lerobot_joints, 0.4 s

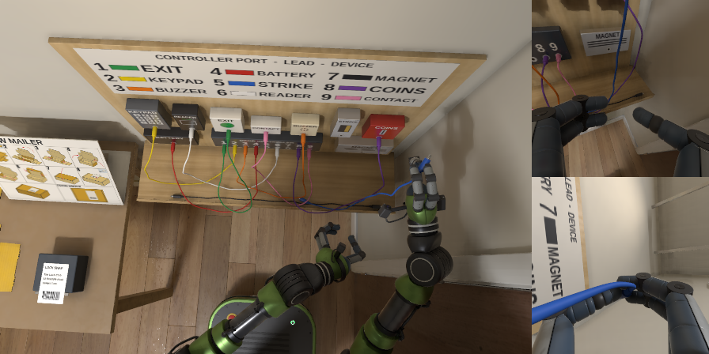R joints 23 4 124 59 -41 -58, 595 -298 555, 57 28 77, -81 2 59, 0, tips 0 -7 126, 12 4 127, -12 12 131. L joints -49 4 102 27 -46 83, 493 -226 181, 77 -35 -54, -42 -91 -2, 30, tips 0 24 130, 12 -23 131, -12 -23 131. Torso joints 691. Base. Camera 394 -37 1268, 22 3 -98, 5 -100 -2
{"right_j1.pos": 22.8, "right_j2.pos": 4.2, "right_j3.pos": 124.3, "right_j4.pos": 59.3, "right_j5.pos": -40.6, "right_j6.pos": -57.7, "right_grip.pos": 0, "right_thumb_x.pos": 0.0, "right_thumb_y.pos": -6.5, "right_thumb_z.pos": 125.8, "right_index_x.pos": 11.5, "right_index_y.pos": 4.5, "right_index_z.pos": 127.3, "right_middle_x.pos": -11.5, "right_middle_y.pos": 12.4, "right_middle_z.pos": 130.9, "left_j1.pos": -48.5, "left_j2.pos": 4.5, "left_j3.pos": 102.0, "left_j4.pos": 26.6, "left_j5.pos": -46.0, "left_j6.pos": 83.2, "left_grip.pos": 24, "left_thumb_x.pos": 0.0, "left_thumb_y.pos": 23.9, "left_thumb_z.pos": 129.6, "left_index_x.pos": 11.5, "left_index_y.pos": -23.2, "left_index_z.pos": 131.1, "left_middle_x.pos": -11.5, "left_middle_y.pos": -23.2, "left_middle_z.pos": 130.9, "t1.pos": 691.2, "forward.pos": 0.0, "left.pos": 0.0, "turn_left.pos": 0.0}

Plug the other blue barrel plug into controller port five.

{"right_j1.pos": 23.2, "right_j2.pos": 8.0, "right_j3.pos": 126.5, "right_j4.pos": 56.2, "right_j5.pos": -43.9, "right_j6.pos": -53.1, "right_grip.pos": 0, "right_thumb_x.pos": 0.0, "right_thumb_y.pos": 3.9, "right_thumb_z.pos": 118.9, "right_index_x.pos": 11.5, "right_index_y.pos": 0.7, "right_index_z.pos": 124.6, "right_middle_x.pos": -11.5, "right_middle_y.pos": -1.1, "right_middle_z.pos": 123.6, "left_j1.pos": -50.0, "left_j2.pos": 5.2, "left_j3.pos": 100.2, "left_j4.pos": 26.5, "left_j5.pos": -43.5, "left_j6.pos": 83.9, "left_grip.pos": 24, "left_thumb_x.pos": 0.0, "left_thumb_y.pos": 24.1, "left_thumb_z.pos": 129.6, "left_index_x.pos": 11.5, "left_index_y.pos": -23.1, "left_index_z.pos": 131.2, "left_middle_x.pos": -11.5, "left_middle_y.pos": -23.3, "left_middle_z.pos": 131.0, "t1.pos": 691.2, "forward.pos": 0.1, "left.pos": 0.0, "turn_left.pos": 0.0}
